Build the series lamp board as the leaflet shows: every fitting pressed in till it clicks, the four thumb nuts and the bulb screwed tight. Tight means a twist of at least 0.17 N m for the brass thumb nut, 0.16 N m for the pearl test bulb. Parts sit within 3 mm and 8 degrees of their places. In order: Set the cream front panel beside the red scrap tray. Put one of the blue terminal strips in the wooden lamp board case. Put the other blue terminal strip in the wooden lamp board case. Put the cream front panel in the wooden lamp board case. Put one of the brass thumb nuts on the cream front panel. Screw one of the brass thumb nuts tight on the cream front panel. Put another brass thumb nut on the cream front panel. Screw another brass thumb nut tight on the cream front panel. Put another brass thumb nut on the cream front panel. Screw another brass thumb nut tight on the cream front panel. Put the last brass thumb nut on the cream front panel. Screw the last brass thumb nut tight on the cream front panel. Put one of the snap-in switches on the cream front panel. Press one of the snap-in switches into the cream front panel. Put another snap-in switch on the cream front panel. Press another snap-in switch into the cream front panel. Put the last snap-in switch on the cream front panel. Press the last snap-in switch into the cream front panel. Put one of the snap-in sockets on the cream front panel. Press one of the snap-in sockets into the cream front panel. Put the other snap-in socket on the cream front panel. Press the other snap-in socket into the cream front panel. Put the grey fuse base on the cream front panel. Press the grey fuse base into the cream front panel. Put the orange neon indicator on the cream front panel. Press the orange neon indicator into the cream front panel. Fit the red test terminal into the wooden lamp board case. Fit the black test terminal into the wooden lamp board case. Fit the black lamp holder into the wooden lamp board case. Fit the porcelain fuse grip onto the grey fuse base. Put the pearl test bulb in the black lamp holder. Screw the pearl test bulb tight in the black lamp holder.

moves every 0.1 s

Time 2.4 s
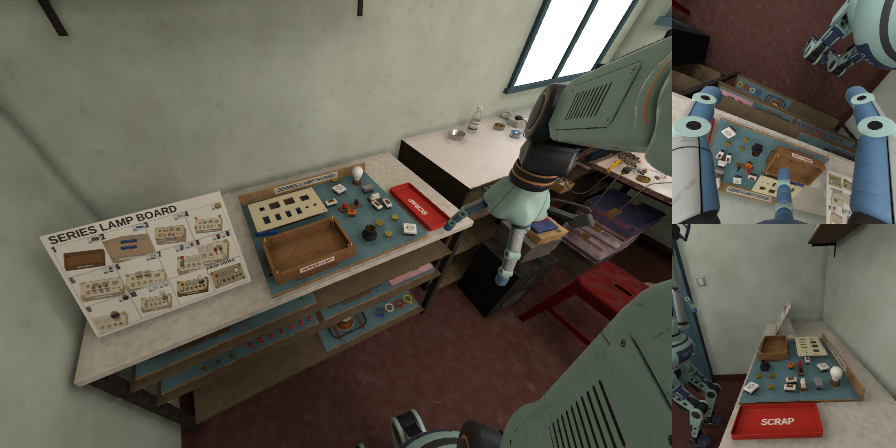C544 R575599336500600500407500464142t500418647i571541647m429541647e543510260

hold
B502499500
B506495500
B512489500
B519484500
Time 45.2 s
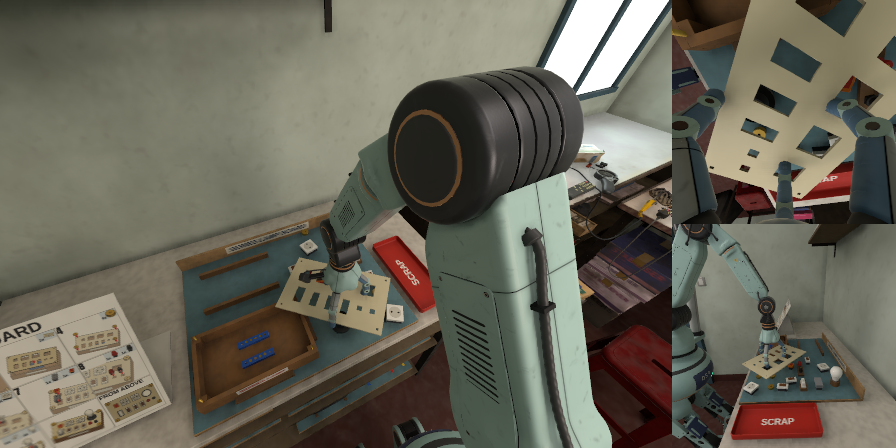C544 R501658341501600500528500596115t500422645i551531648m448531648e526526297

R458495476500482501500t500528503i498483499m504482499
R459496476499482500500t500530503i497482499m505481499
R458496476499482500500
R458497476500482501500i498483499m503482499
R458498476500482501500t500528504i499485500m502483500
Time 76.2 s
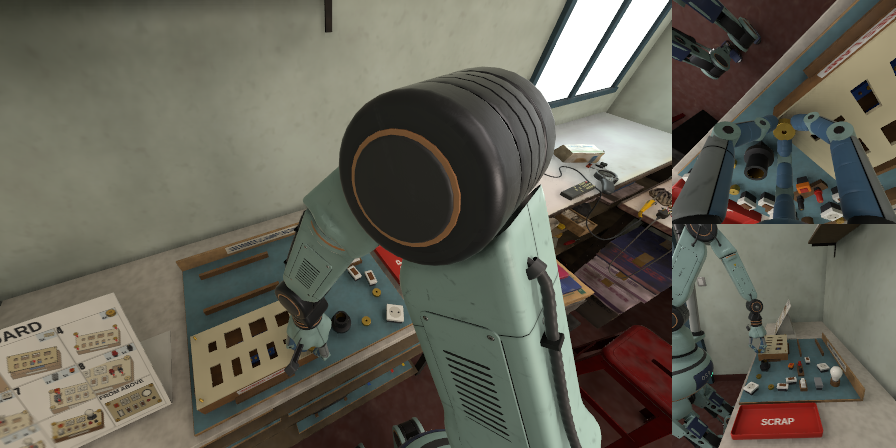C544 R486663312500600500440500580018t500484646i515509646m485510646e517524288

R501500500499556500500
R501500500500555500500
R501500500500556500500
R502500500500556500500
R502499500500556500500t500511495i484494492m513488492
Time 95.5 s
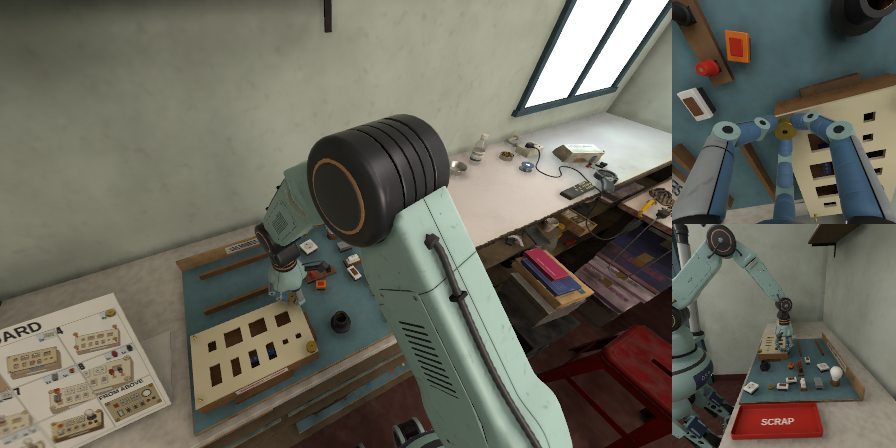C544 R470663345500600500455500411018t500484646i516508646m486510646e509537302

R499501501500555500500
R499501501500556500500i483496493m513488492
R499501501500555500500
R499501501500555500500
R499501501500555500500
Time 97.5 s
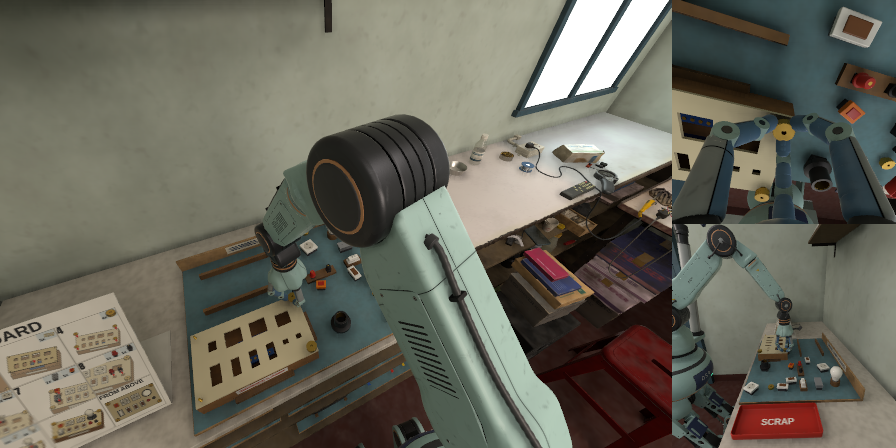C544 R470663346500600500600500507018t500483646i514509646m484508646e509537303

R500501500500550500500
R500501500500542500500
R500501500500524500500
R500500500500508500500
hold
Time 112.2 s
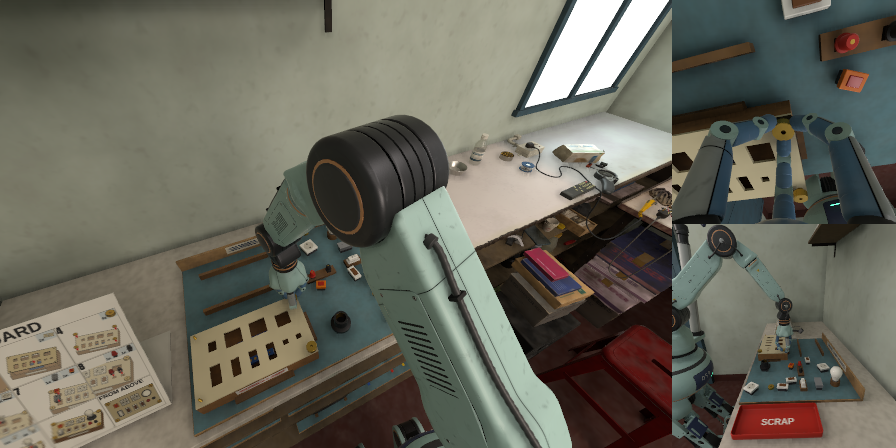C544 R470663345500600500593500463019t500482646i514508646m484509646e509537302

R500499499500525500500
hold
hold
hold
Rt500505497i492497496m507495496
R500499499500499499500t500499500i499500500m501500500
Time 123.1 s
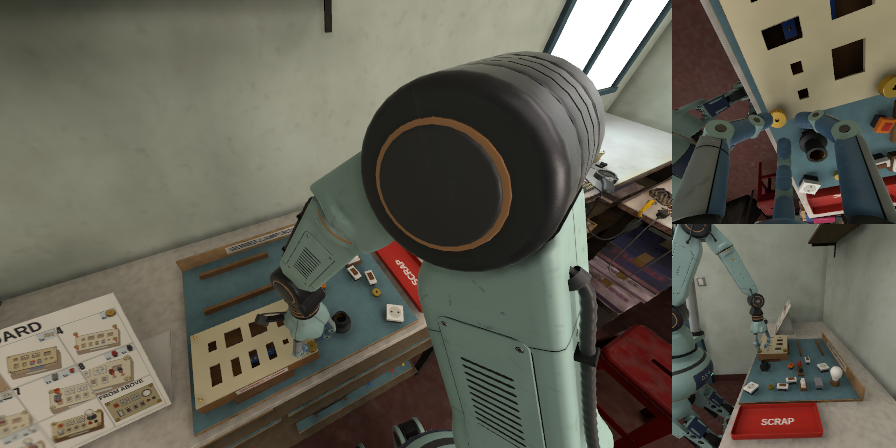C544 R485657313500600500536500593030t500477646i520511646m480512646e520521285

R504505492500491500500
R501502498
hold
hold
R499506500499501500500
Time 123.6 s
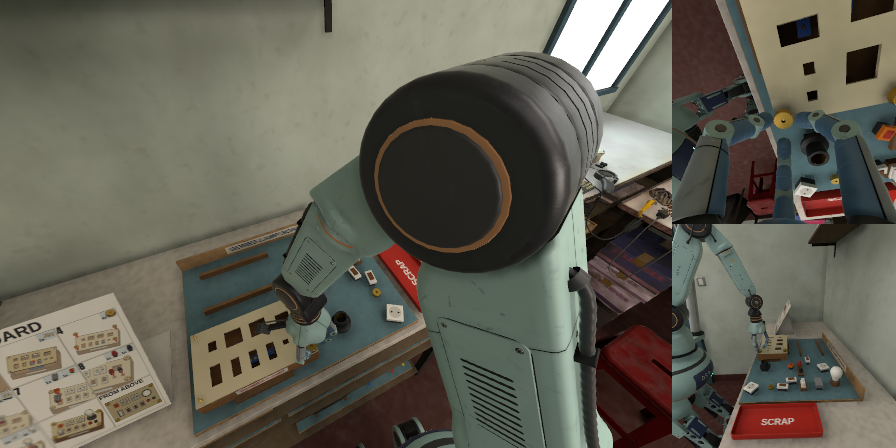C544 R486659312500600500531500595030t500477646i520511646m480512646e519521285

R499511500
R499511501
R500508500
R500505500
R500503500
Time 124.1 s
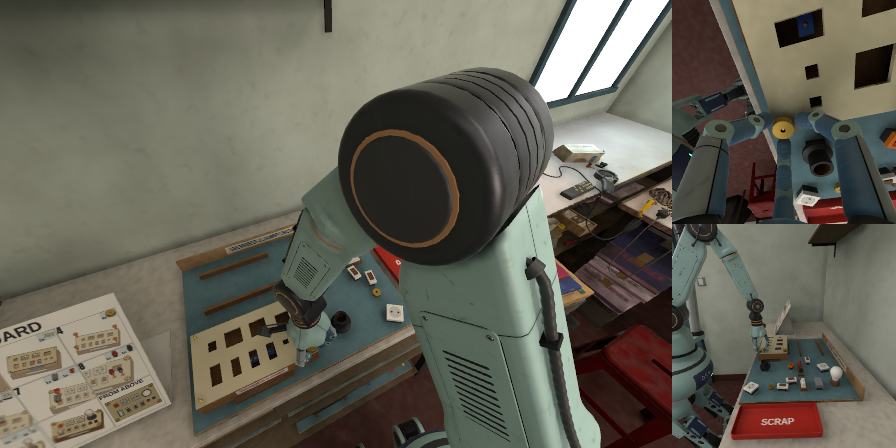C544 R485663312500600499532500595030t500477646i520511646m480512646e516524288

hold
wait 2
Rt500505500i496498500m504498500
hold
Rt500505500i496498500m504498500
R500501500500501500500t500500499i496498500m504497500
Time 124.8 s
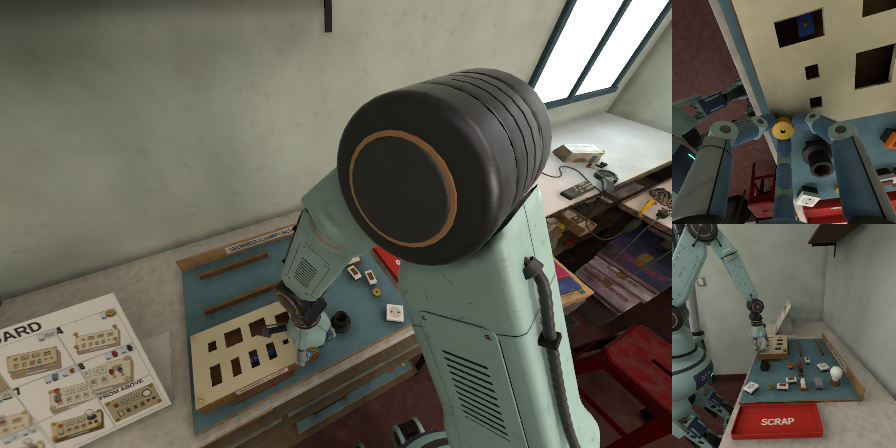C544 R485663312500600499532500595023t500481647i517510646m483510647e516524288

Rt500499500i496498500m500499500
R500500500500502500500t500506498i494497497m506496497
R500500500500509500500t500513495i488493493m513492492
R500501500500515500500t500514494i487492492m515491491
R500500500500519500500
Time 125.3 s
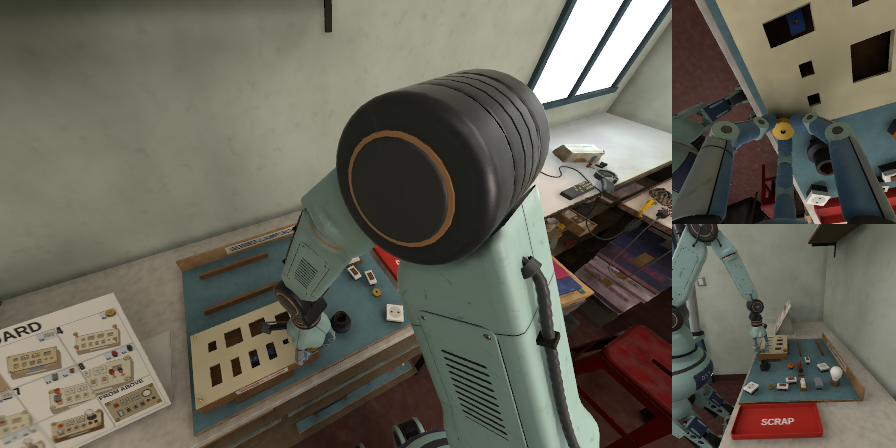C544 R485664312500600499544500590019t500482646i515508646m486510646e516524288

R500500500500521500500i486493492m513489492
R500500500500526500500t500514493i483493490m514487491
R499500501500530500500t500516492i479493488m515485489
R500500501500532500500t500517492i478494488m515484489
R500499500500532500500t500511495i485500494m509485493
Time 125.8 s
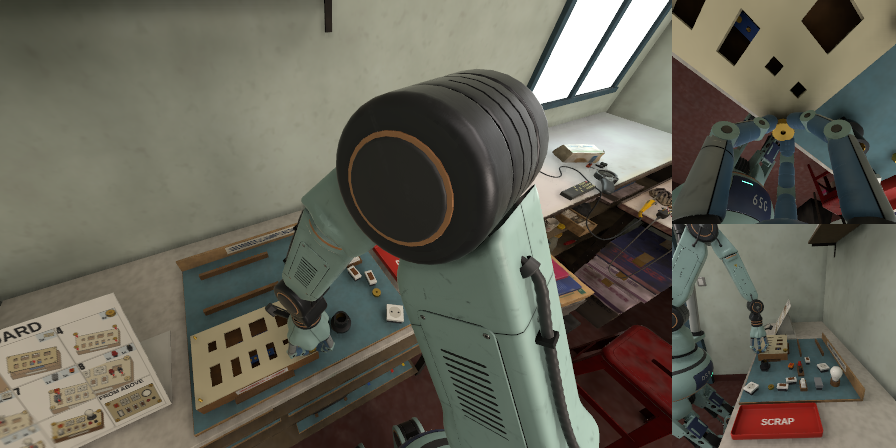C544 R485664312500600499582501557017t500483646i515503645m488513645e516524288

R500499500500532500500t500512494i484502493m509483492
R501499500500530499500t500513494i481502492m510480491
R501499500500519499500t500515492i478503490m512477488
R501499500500507500500t500516492i476504490m512475488
R501499499i477506490m511474487
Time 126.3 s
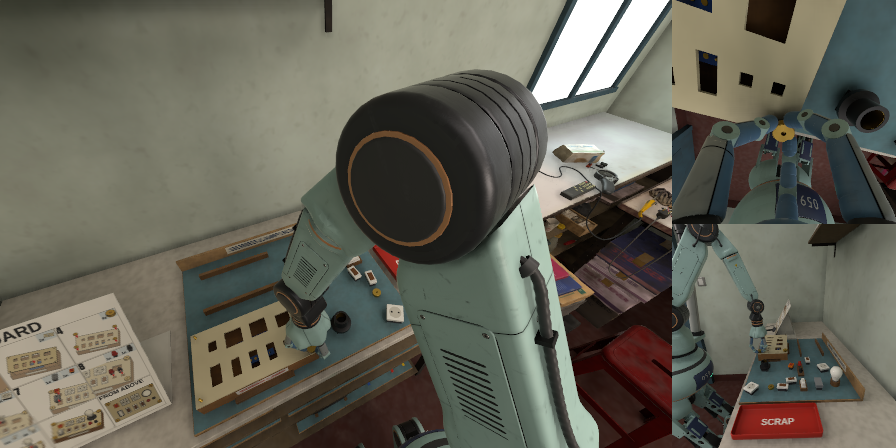C544 R485664312500600499598500520017t500483646i514500644m489515645e516524288

Ri478508491m511473487
Rt500512494i484504493m511480490
Rt500504498i495501498m504494497
Rt500499500i501500500m499500500
R501499498500499500500t500497500i502502500m497501500
R501500499500498500500t500495500i503503500m495501500
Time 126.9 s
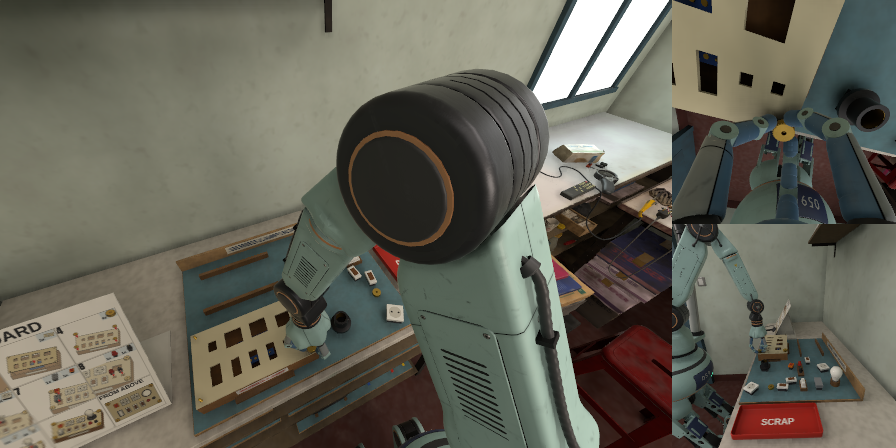C544 R485664312500600499598500520022t500481646i517499644m488516646e516524288

R501500499500498500500t500490500i509509501m490501501
R501500500500496500500t500492501i510511502m491499501
R500500500500486500500i506512502m493498501
R500500500500476500500t500499500i501507501m497498500
R500500500500470500500i498503500
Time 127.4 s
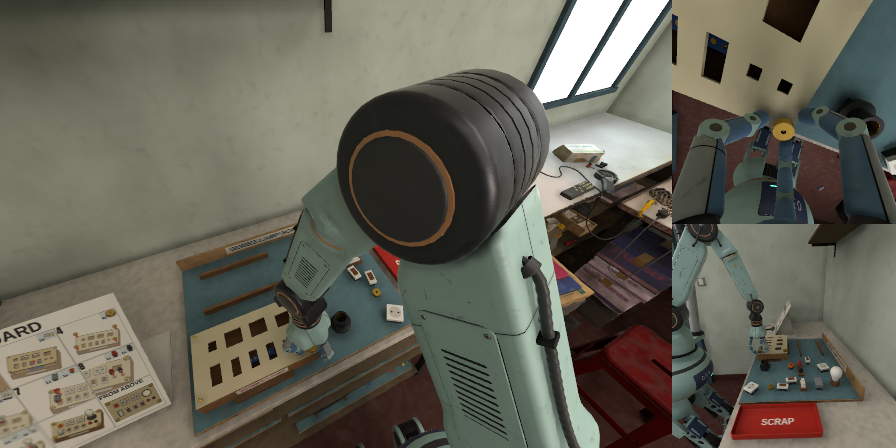C544 R485664312500600499592500540039t500472647i525513646m477515647e516524288

R500500500500471500500m499499500
R500500500500481500500i499500500
hold
hold
hold
Rt500502500i499500500m502499500
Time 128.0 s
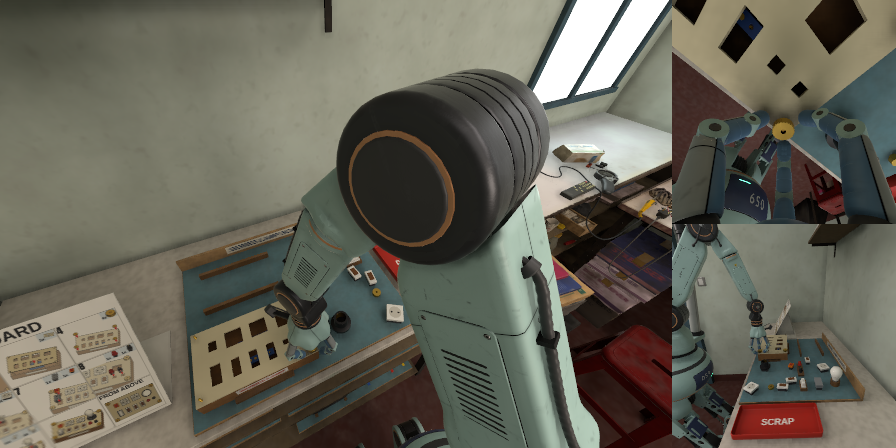C544 R485664312501600499576500565037t500473646i524513646m477513646e516524288

Ri497499499m503498499
Rt500500501i500500501m501499500
Rt500503499i496498499m504497499
Rt500501500i500500501m500500501
Rt500504499i496497499m504498499
Rt500510497i488493495m511494495
Rt500501500i498499500m502499500
Ri503502502m497502502
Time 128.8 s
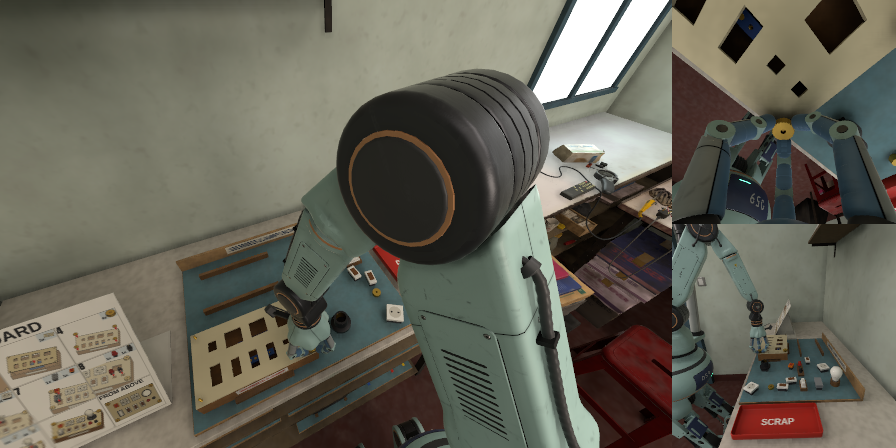C544 R485664312501600499576500564023t500479645i517510645m484510645e516524288

Rt500495502m495503503
Rt500498501
Rm499501500
R500499500
R500497500
R500495500
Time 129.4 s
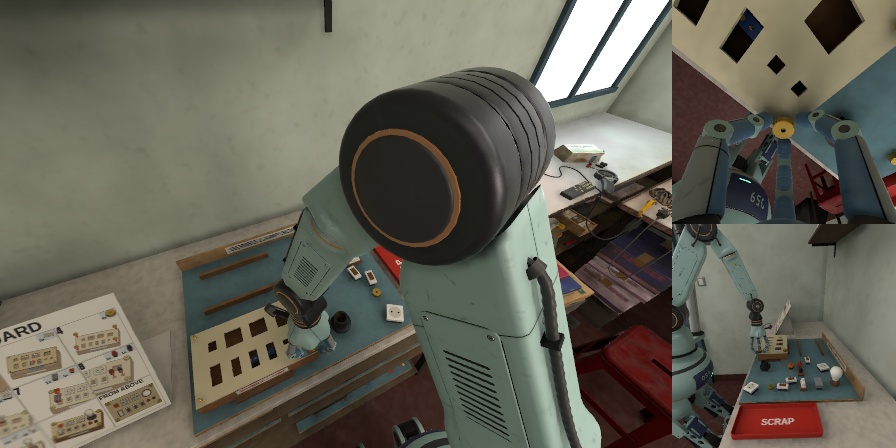C544 R486663312501600499577500564031t500476647i521512647m480512647e516524288

R499492500
R499489500
R500491500
hold
hold
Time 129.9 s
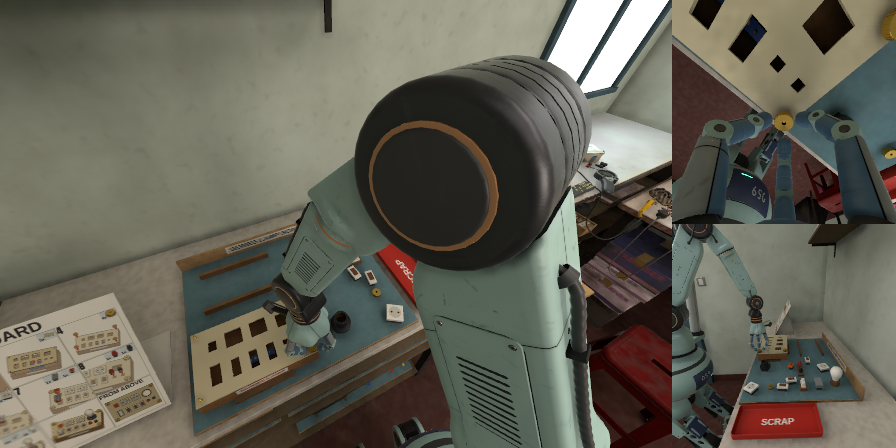C544 R485659312500600499576500564031t500476647i521512647m480512647e519522286

R510497510500493500500m499500500
R522494521500485500500
R534496532500477501500
R541500540500471500500
R544504543501469500500
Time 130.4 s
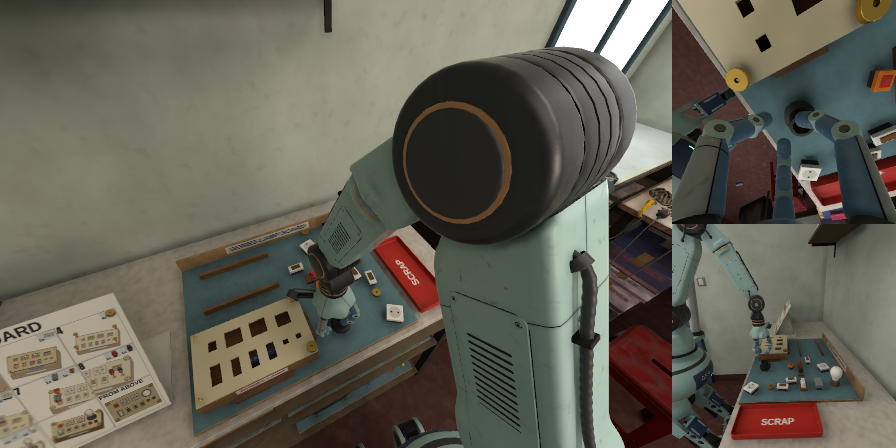C544 R501658327500600499547501588032t500476647i521512647m479512647e525521289

R544506544501469500500
R545507543501469499500
R545510543501468499500
R541512540501470499500
R537514536501474499500
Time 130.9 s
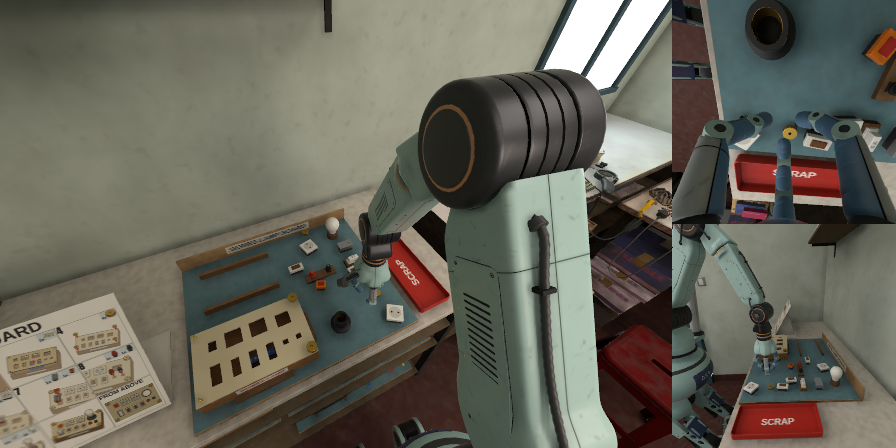C544 R524663350500600499492501600032t500476647i521512647m479512647e533527302

R527515526501481499500
R517515516501488499500
R507509508
hold
R500500500500500500500
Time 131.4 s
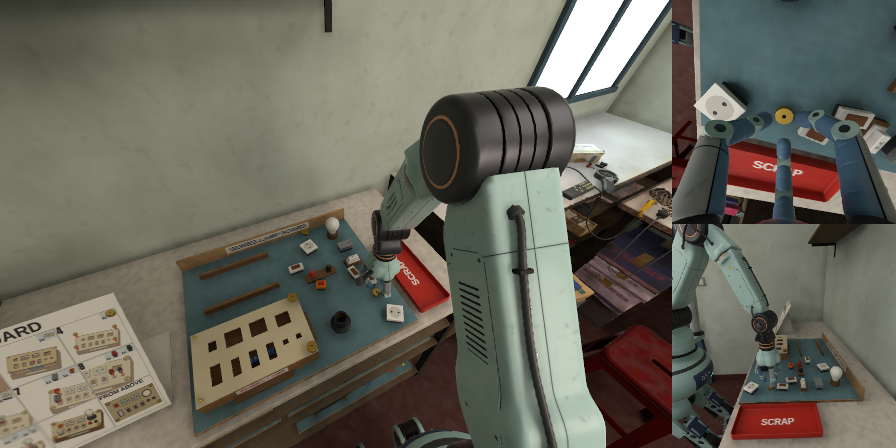C544 R531668356500600500477500597032t500476647i521512647m479512647e536532310

hold
hold
R500507500
R499513500
R499515500
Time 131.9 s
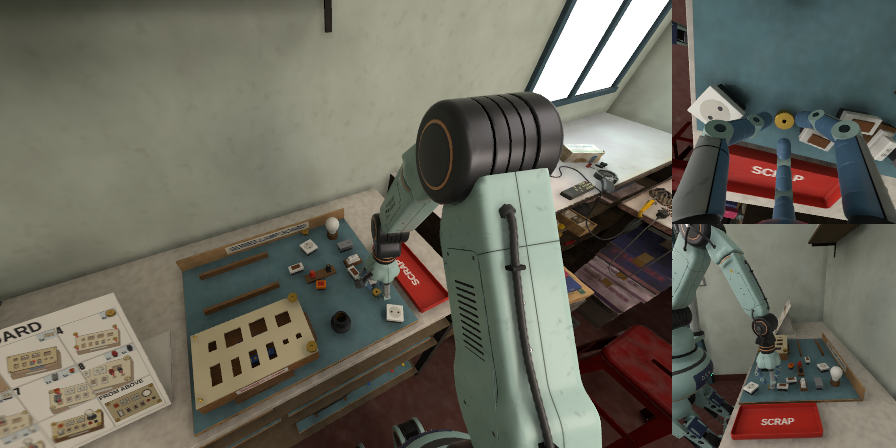C544 R530671356500600499477501597032t500476647i521512647m479512647e536534312

R500515500501500500500
R500512499
R500507500
R500503500
hold
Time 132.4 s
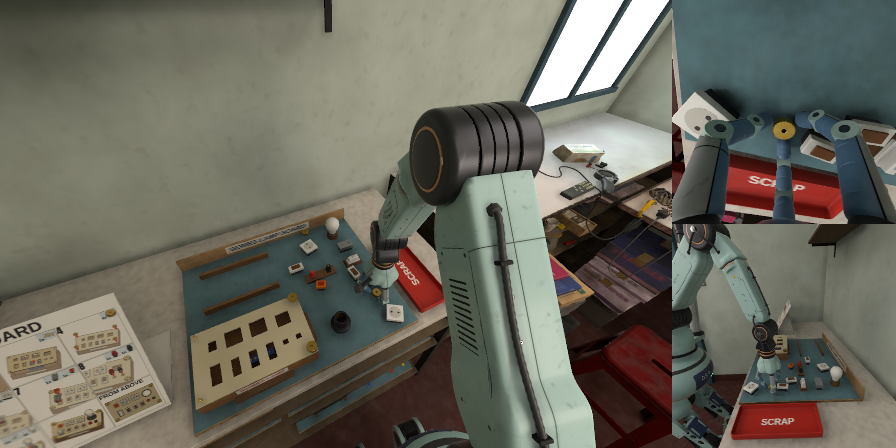C544 R530676356500600500477500597032t500476647i521512647m479512647e535537315

hold
Rt500506500i494497500m505497500
Rt500503499i498499499m502499499
Rt500505498i492495497m508496497
Rt500504500i495497500m504498500
Rt500503501i497498501
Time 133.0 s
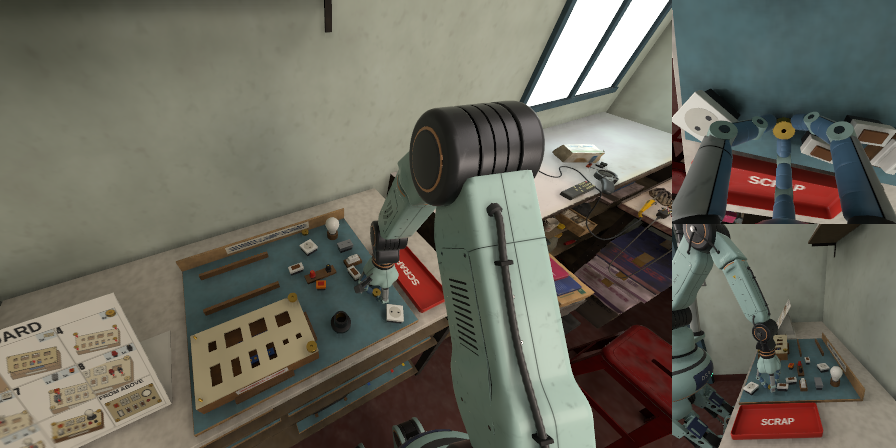C544 R530676356500600500477500597021t500481646i516509647m484509646e535537315

Rt500501499i497499498m502499499
Rt500506496i491495494m509495495
Rt500511494i485492490m515492491
Rt500510495i486492492m514492492
R500496500m513493493
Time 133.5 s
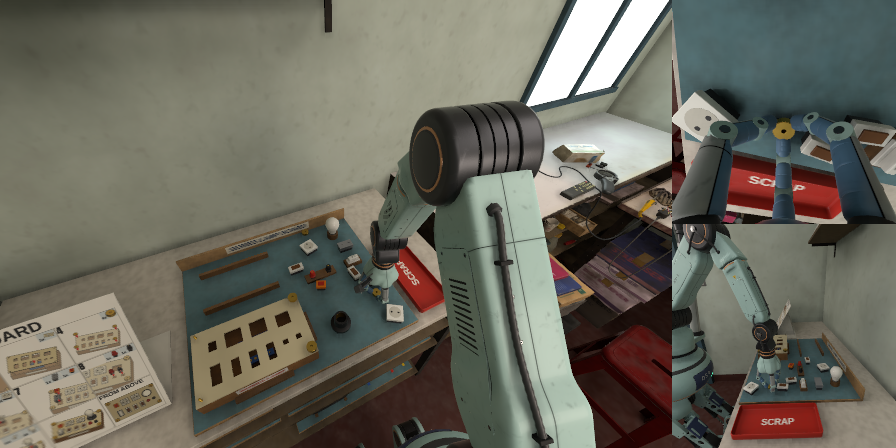C544 R530675356500600500477500597018t500482645i515508645m485508645e535537315

R498491499500498500500
R490481493500488500500
R479473485500476500500
R466474476500464500500
R456479470499454500500
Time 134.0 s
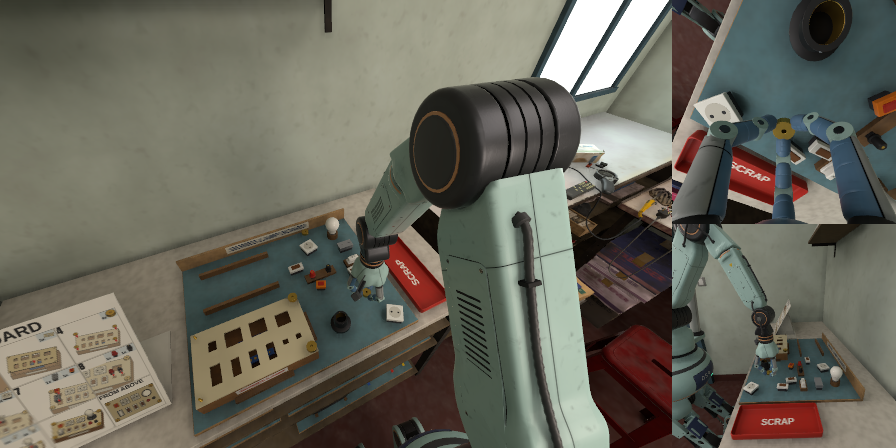C544 R519664348500600500438500578018t500482645i515508645m485508645e532529305

R453484468499450500500
R453487468500448500500
R453490467500448500500
R453492467499449500500
R453493468499449500500
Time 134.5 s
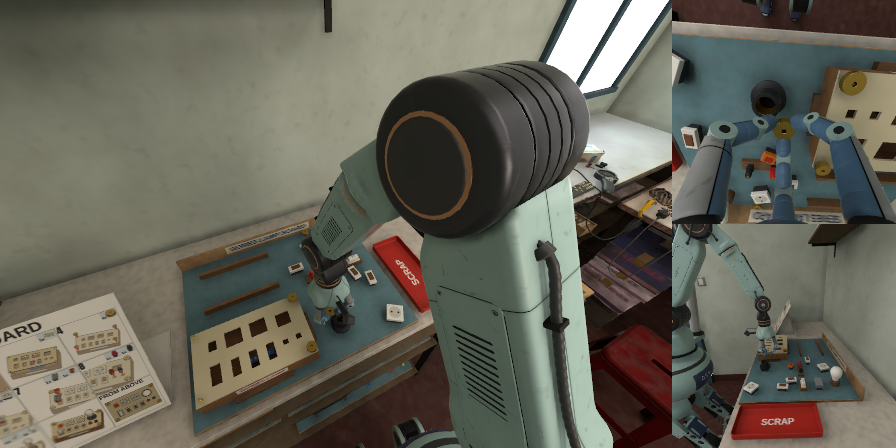C544 R494658330501600501400501492018t500482645i515508645m485508645e523524293

R453494468499449500500m514494493
R452494467499449501500
R453495467499450501500
R453496468499450500500
R452497468499449500500
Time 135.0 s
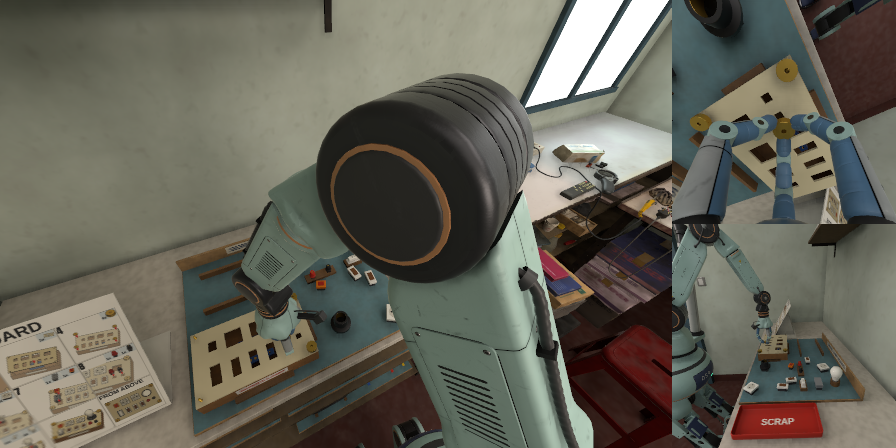C544 R468655312501600501451501413018t500482645i515508645m485508645e513524285

R453498468499449501500
R454498467499449501500
R453499467499449501500
R453500468499449500500
R454501469499451500500
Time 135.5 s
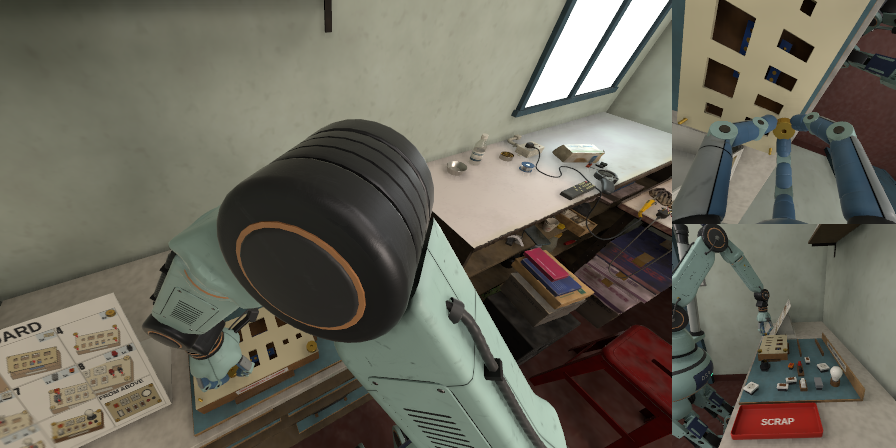C544 R442655295501600501544500410018t500482645i515508645m485508645e500528279

R457502470499454501500
R465504476499462501500
R475506483499473501500
R487508491500485501500
R496508497500495501500
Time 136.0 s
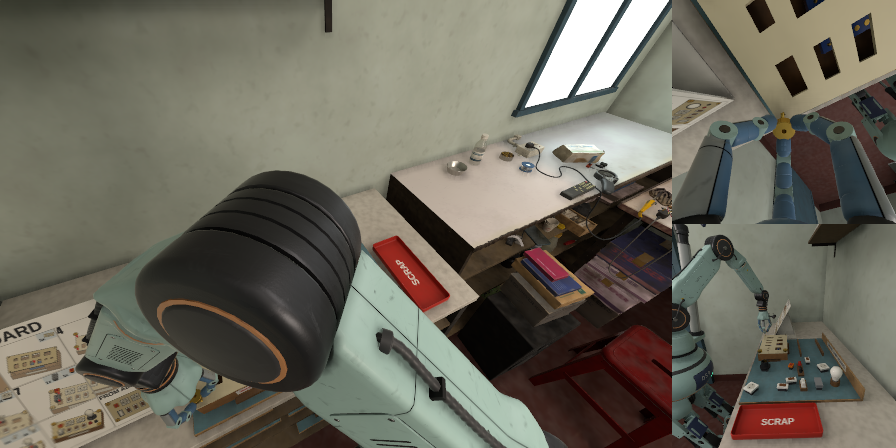C544 R428658285501600500584499445018t500482645i515508645m485508645e489535275

R500505500
hold
hold
hold
R500502501
R500504502
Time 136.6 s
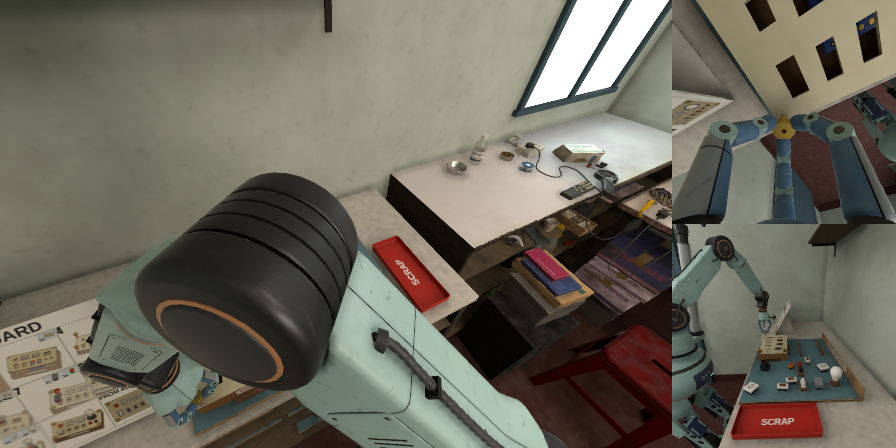C544 R428659285500600500584500445018t500482645i515508645m485508645e488536275

R499504501
R500504500
R500505500
R500504500i487492493m514495493
R500503500
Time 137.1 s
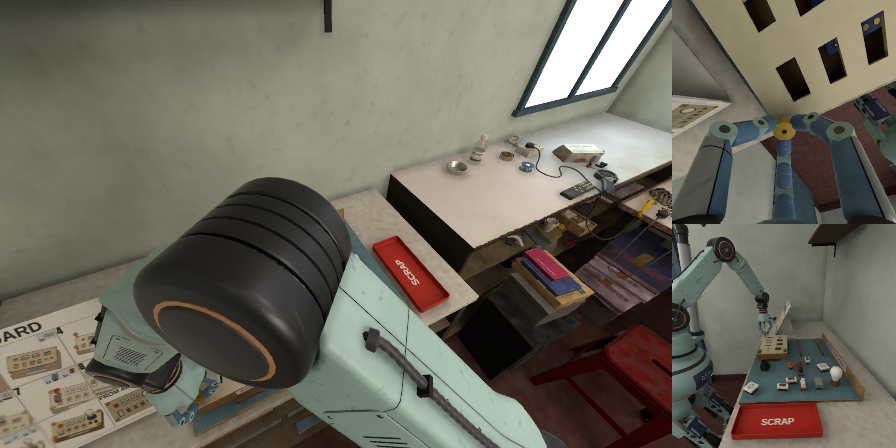C544 R428661286500600500584500445018t500483645i515508645m485509645e487537275

hold
hold
R499502499
R499501499t500508497i485491492
hold
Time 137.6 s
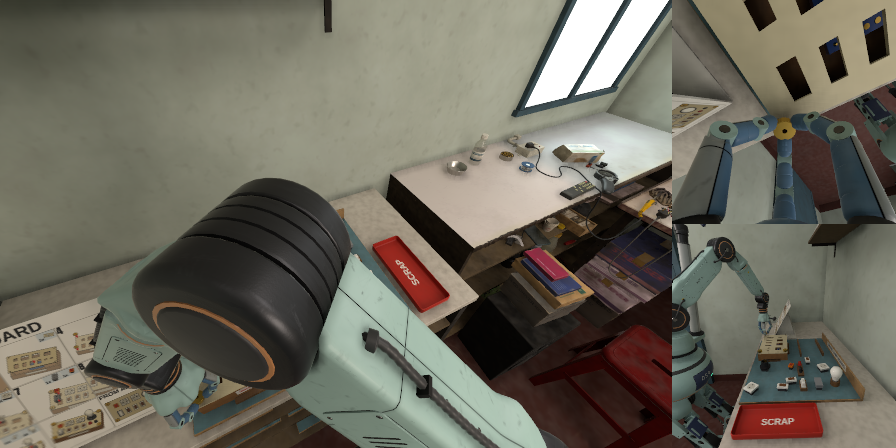C544 R428661285500600500583500445018t500483645i516508646m486509645e487537275

R500501500
hold
R500501500
hold
Rt500509496i485493492m512494494
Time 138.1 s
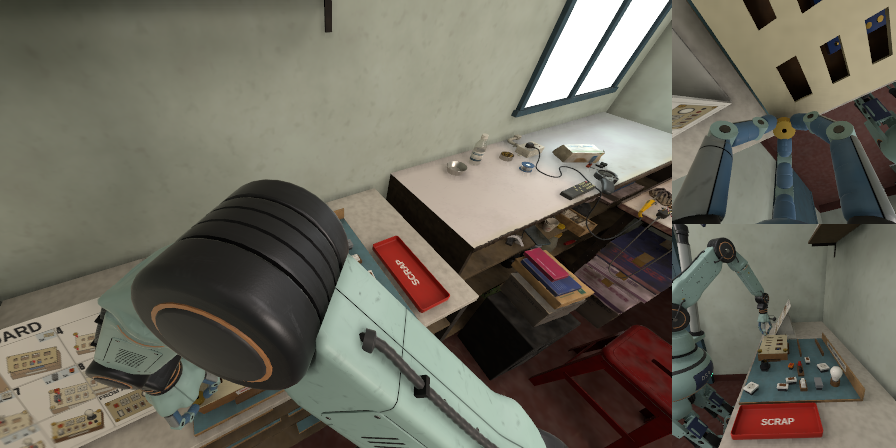C544 R428661285500600500584500445019t500482645i516508646m486509645e487537275

hold
hold
R500501501
R500503501
R500504500
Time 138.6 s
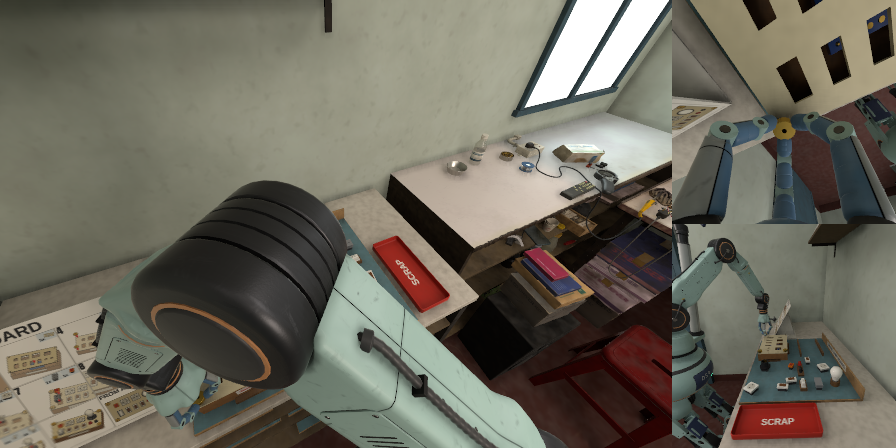C544 R427662286500600500584500445019t500482645i515508646m485509645e486537276

R500504500500503500500t500507497i487494493m510495495
R501502500500517500500t500506497i489495494m508496496
R501501500500533500500i488494494m509495495
R500501500500545500500t500507497m511495495
R500501500500551500500t500509496i487493493m512494494
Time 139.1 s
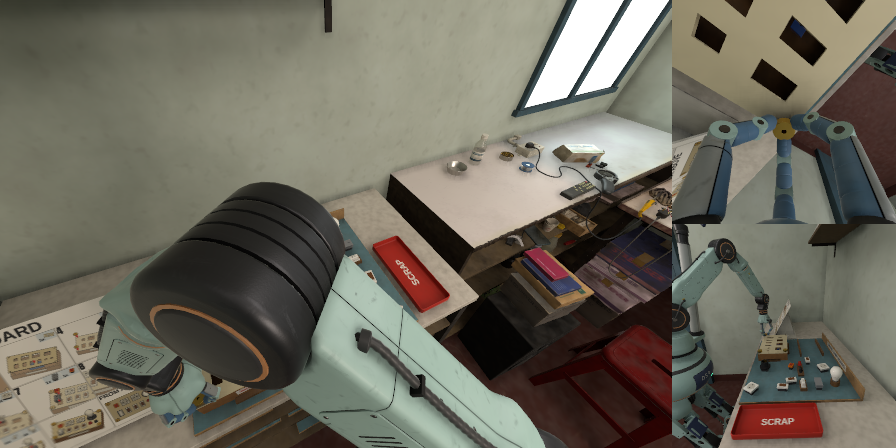C544 R427663286500600500544500410019t500482645i515508645m485509645e486538276

R500501500500554500500i486493492m513494493
R501501500500555500500
R501501500500554500500
R500501500500553500500
R500501500499553500500
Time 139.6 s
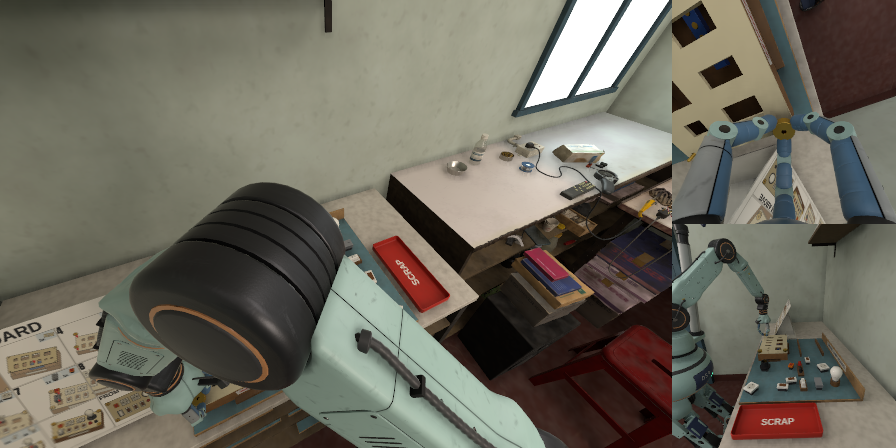C544 R427663285500600500446500416019t500482645i515508645m485509645e486538275

R500500500499554500500
R500500500500555499500
R500501500500554500500
R501501500500554500500
R501500500500554500500
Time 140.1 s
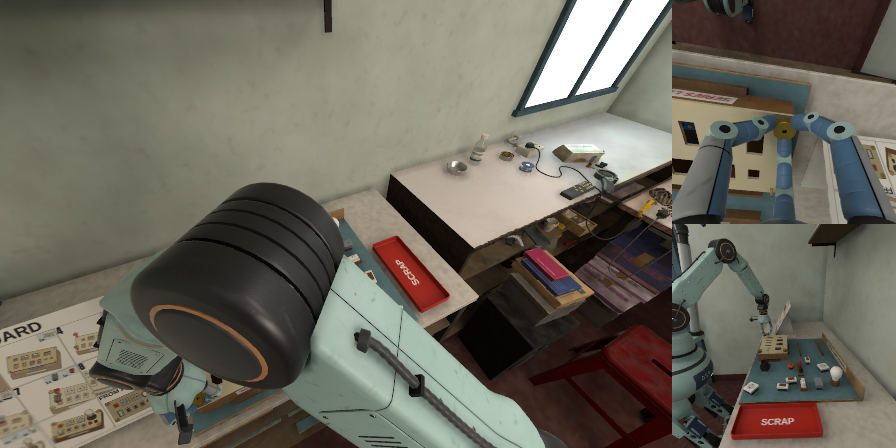C544 R428663286500600500400500503019t500483645i515508645m486509645e486538276

R500501500500554500500
R500501500500554500500i485493492m512492494
R500500500500554500500
R500501500500554500500
R500501500500554500500
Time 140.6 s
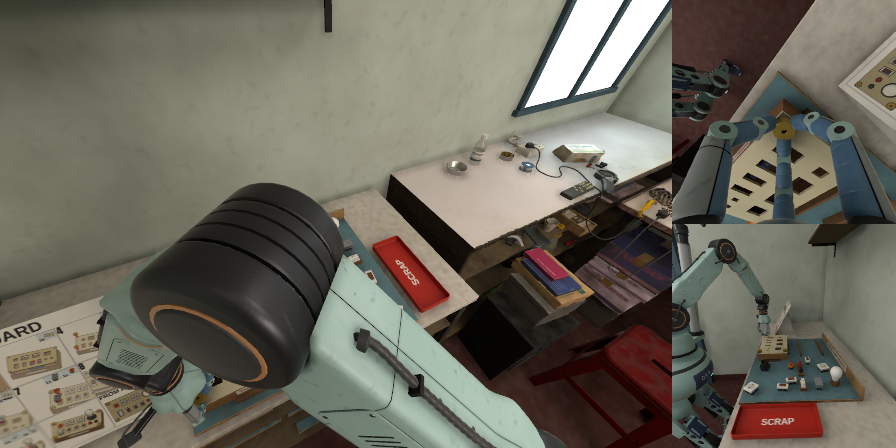C544 R428663286501600500451500587018t500483645i515508645m485508645e486538276

R500500500500555500500
R500501500500555500500
R500501500500554500500
R500500500501554500500
R500501500501554500500
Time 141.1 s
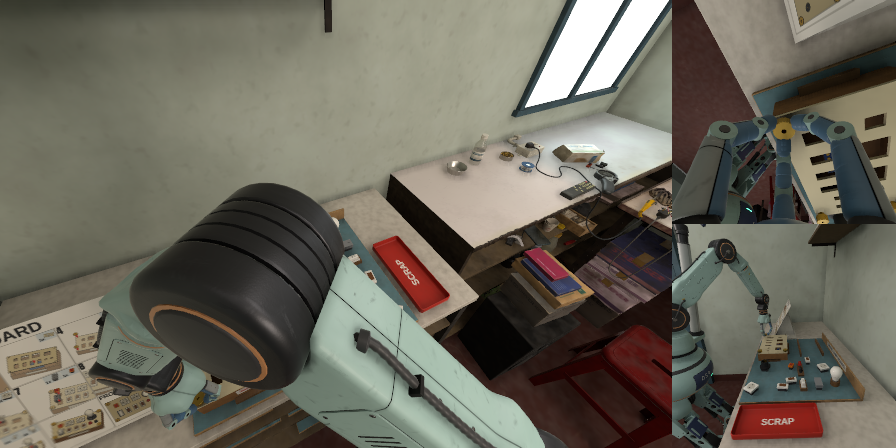C544 R428663285501600500549499587018t500482645i515508645m485508645e486538276

R500501500500554500500
R500500500500554500500
R500501500500549500500
R500501500500540500500
R500500501500524500500
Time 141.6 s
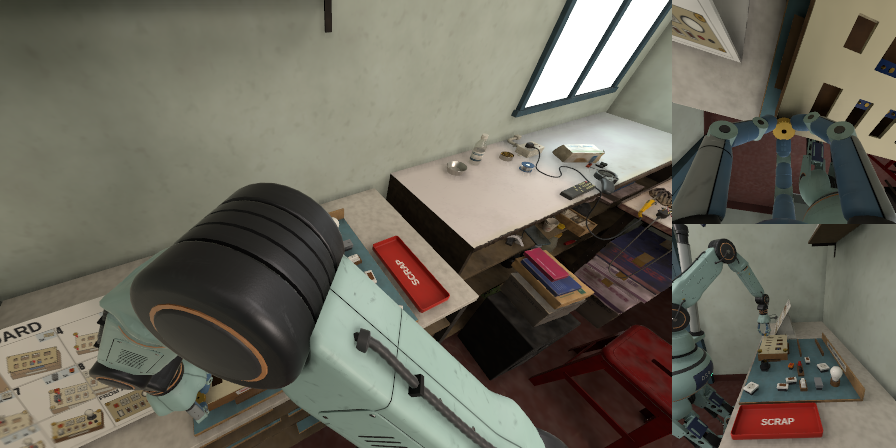C544 R427663285500600500598500518018t500482645i515508645m485508645e486538276

hold
Rm513495494
R500501500
Rt500507497i489495495m510496495
Rt500502499i496498498m503498498
R500501500500499500500t500499500i501500500m499500500
R500501500500497500500t500498500i502501500m498501500
R500501500500494500500t500498500
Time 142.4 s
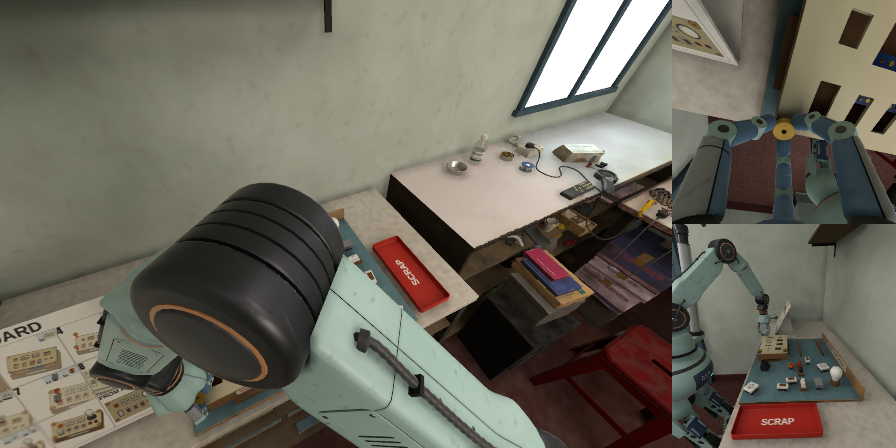C544 R427663285500600500598500517022t500481645i516509645m483509645e486538276

R500500500500483500500
R500500500500470500500
R500500500500458500500
R500500500500449500500t500501500
R500500500500446500500
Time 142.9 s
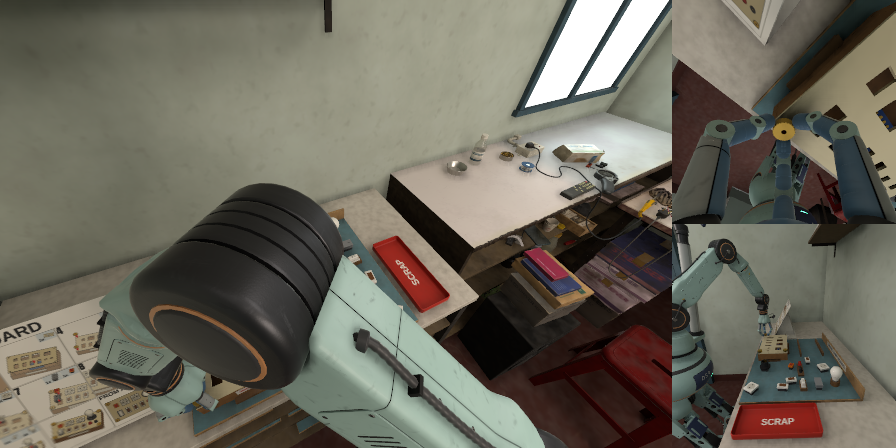C544 R428663285500600500570500572024t500480645i517510645m482509645e486538276

R500500500500446500500
R500500500500446500500
R500499500500446500500
R501499500500446500500
R501500500500447500500
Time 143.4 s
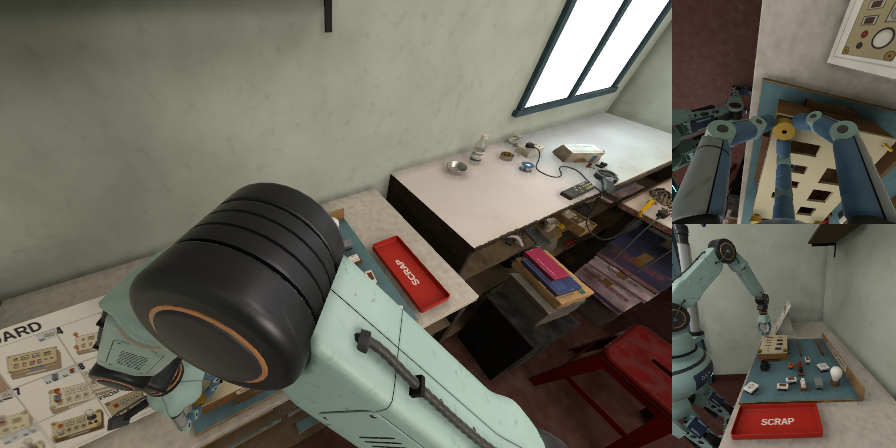C544 R428663285500600500474500597024t500480645i517510645m482509645e486538276

R500500500500447500500t500499500m499500500
R500500500500446500500i501500500
R500500500500446500500
R500500500500446499500t500499500m499501500
R500500500500446499500t500498501i501501501m499502501
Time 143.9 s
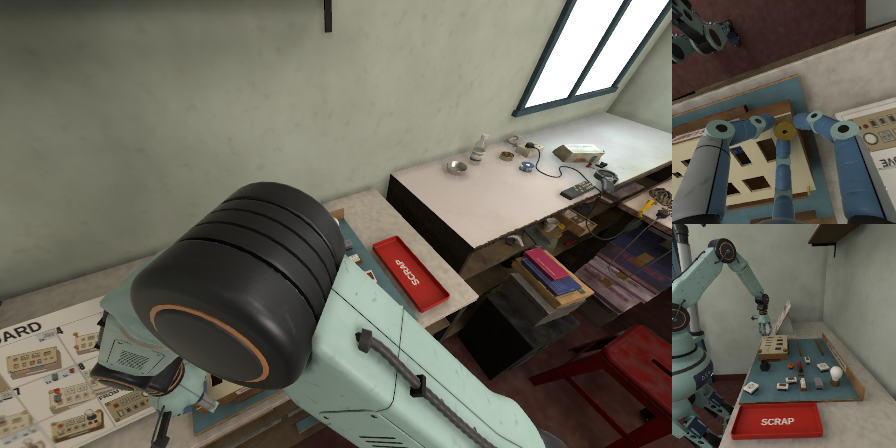C544 R428663285500600500404500529026t500479645i518510645m482510645e486538275

R500500500500446500500
R500500500500446500500i501501501m499501501
R500500500500446500500i501501500
R500500500500446500500t500499500
R500500500500446500500i501500500
